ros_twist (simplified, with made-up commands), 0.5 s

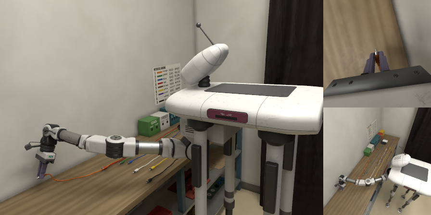R 824 469 96, 3 41 -91, 100 -7 0, 14. Base. Camera -291 876 668, 60 -75 -26, -79 -61 -7

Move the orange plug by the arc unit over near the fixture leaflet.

twist: {linear: {x: 0.002, y: 0.018, z: -0.132}, angular: {x: 0.00, y: -0.01, z: 0.06}}
gripper: {position: 0.000}
cmd_vel: {linear: {x: 0.000, y: 0.000}, angular: {z: 0.000}}
